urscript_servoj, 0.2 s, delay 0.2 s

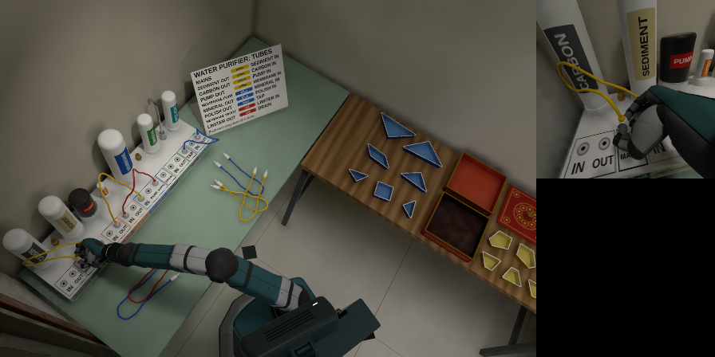R joints -43 43 81 -2 66, 600 548 85, 2 77 -64, 100 -7 -5, 0, tips 19 33 106, 19 56 110, 6 34 89. Torso joints 480. Base. Camera -12 351 1580, 32 -33 -89, -56 -82 11
servoj([-0.7450, 0.7585, 1.4207, -0.0359, 1.1479])
rq_move(255)
set_thumb([0.019, 0.033, 0.106])
set_index([0.019, 0.056, 0.110])
set_middle([0.006, 0.034, 0.089])
set_torso([0.480])
set_base([0.000, 0.000, 0.0000])

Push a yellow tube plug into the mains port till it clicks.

servoj([-0.7552, 0.7957, 1.3971, -0.0441, 1.1589])
set_thumb([0.019, 0.047, 0.098])
set_index([0.023, 0.037, 0.096])
set_middle([0.006, 0.036, 0.091])
